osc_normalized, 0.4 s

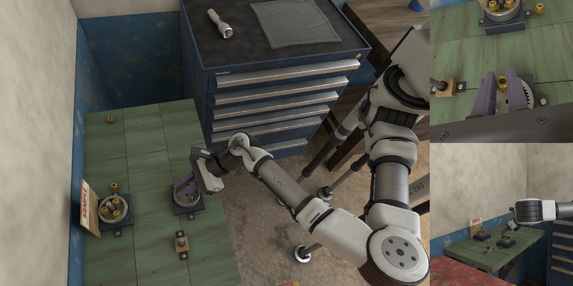R 767 34 86, 76 13 -64, 17 -99 0, 15. Camera 765 321 786, -15 -51 -85, -98 18 6

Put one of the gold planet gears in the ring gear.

[0.004, -0.002, -0.027, 0.000, 0.000, 0.000, 1.00]
